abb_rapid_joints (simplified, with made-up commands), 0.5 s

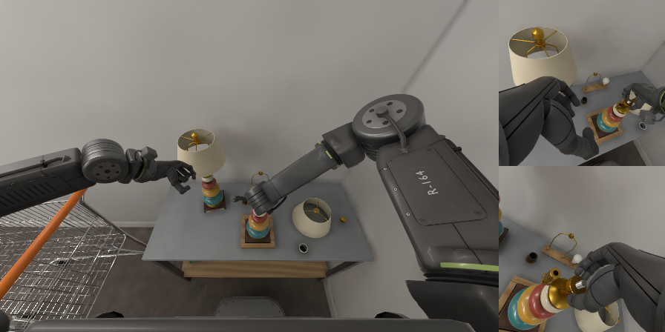R joints 100 11 -133 114 -133 71 -45, 454 -39 311, 0 0 -100, 97 -25 0, 27, tips 11 18 105, 20 59 105, 5 58 105, -8 33 54, -18 33 49. L joints 95 78 -101 131 87 -44 71, 411 164 472, -25 -64 -72, -95 3 31, 23, tips 13 -15 91, 14 -64 91, 5 -37 63, -8 -33 55, -18 -33 50. Torso joints 932. Base. Head 0 48. Camera 133 3 860, 67 0 -74, 0 -100 0
T_ROB_R: MoveAbsJ [99.7,10.9,-132.9,114.0,-133.1,71.0,-44.9], v10, fine, tool0;
T_ROB_R: g_MoveTo 27.5;
T_ROB_R: Set_thumb [11.4,18.4,104.7];
T_ROB_R: Set_index [19.9,58.7,105.1];
T_ROB_R: Set_middle [5.1,58.2,105.4];
T_ROB_R: Set_ring [-7.9,33.3,53.8];
T_ROB_R: Set_little [-17.6,32.9,48.5];
T_ROB_L: MoveAbsJ [94.5,77.5,-101.1,131.5,87.2,-44.1,71.4], v10, fine, tool0;
T_ROB_L: g_MoveTo 23.3;
T_ROB_L: Set_thumb [13.3,-14.5,90.7];
T_ROB_L: Set_index [13.7,-64.1,91.3];
T_ROB_L: Set_middle [5.0,-36.7,62.9];
T_ROB_L: Set_ring [-8.1,-33.4,55.1];
T_ROB_L: Set_little [-17.5,-32.5,49.8];
Set_torso [931.9];
Set_base [0.0,0.0,0.0];
Set_head [0.1,47.9];

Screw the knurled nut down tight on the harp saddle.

T_ROB_R: MoveAbsJ [94.7,28.9,-127.6,118.2,-150.5,49.5,-86.9], v150, fine, tool0;
T_ROB_R: g_MoveTo 9.8;
T_ROB_R: Set_thumb [12.6,24.3,104.6];
T_ROB_R: Set_index [19.9,55.8,105.1];
T_ROB_R: Set_middle [5.2,53.3,105.6];
T_ROB_R: Set_ring [-7.9,33.3,55.8];
T_ROB_R: Set_little [-17.6,32.9,50.6];
T_ROB_L: MoveAbsJ [95.0,77.8,-100.8,131.5,88.0,-44.6,71.0], v10, fine, tool0;
T_ROB_L: g_MoveTo 23.9;
T_ROB_L: Set_thumb [13.2,-14.6,90.8];
T_ROB_L: Set_middle [5.0,-36.7,62.8];
T_ROB_L: Set_ring [-8.1,-33.5,55.1];
T_ROB_L: Set_little [-17.6,-32.9,49.5];
Set_torso [927.8];
Set_base [0.0,0.2,0.0];
